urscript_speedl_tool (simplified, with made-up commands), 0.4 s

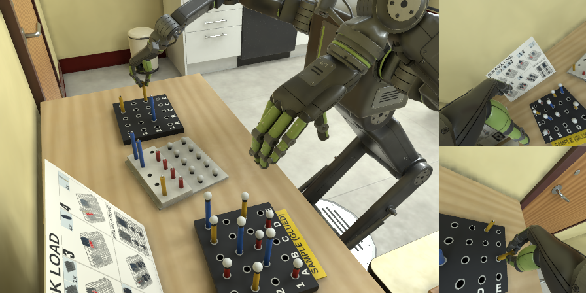R -271 579 1117, 1 100 0, -99 1 13, 4, tips 15 38 125, 24 56 126, 6 58 125, -10 41 61, -21 40 55. L 109 318 420, 0 100 0, 93 0 38, 96, tips 15 12 123, 21 -106 124, 4 -106 125, -13 -107 122, -28 -104 102. Base. Camera 678, 0 61 79, 100 0 0

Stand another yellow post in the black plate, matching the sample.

right: speedl(in_tool([-0.001, 0.002, 0.015, 0.00, 0.00, 0.00]), a=5)
right: rq_move(255)
right: set_thumb([0.000, 0.000, 0.000])
right: set_index([0.000, 0.000, 0.000])
right: set_middle([0.000, 0.000, 0.000])
right: set_ring([0.000, 0.000, 0.000])
right: set_little([0.000, 0.000, 0.000])
left: speedl(in_tool([0.000, 0.000, 0.000, 0.00, 0.00, 0.00]), a=5)
left: rq_move(0)
left: set_thumb([0.000, 0.000, 0.000])
left: set_index([0.000, 0.000, 0.000])
left: set_middle([0.000, 0.000, 0.000])
left: set_ring([0.000, 0.000, 0.000])
left: set_little([0.000, 0.000, 0.000])
set_base([0.000, 0.000, 0.000])
